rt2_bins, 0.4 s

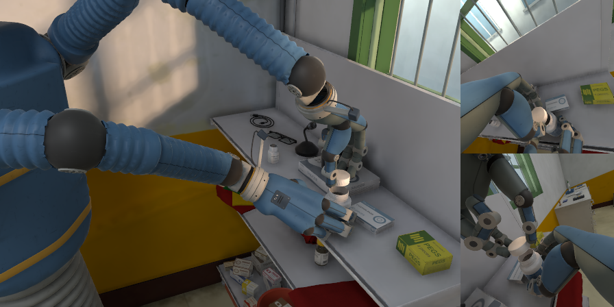R 839 321 51, 47 67 -57, 82 -57 0, 63, tips 26 27 198, 42 116 200, 11 116 200, -19 65 106. L 839 330 167, 0 0 -100, -34 -94 0, 44, tips 26 -38 198, 42 -108 199, 10 -109 199, -18 -69 90. Camera 968 -629 710, -36 81 -46, 92 40 -2

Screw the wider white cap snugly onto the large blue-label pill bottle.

0 128 128 128 128 128 128 183 130 155 124 127 118 126 128 119 125 128 128 124 131 128 119 128 128 128 206 128 128 128 128 128 128 128 128 128 128 128 128
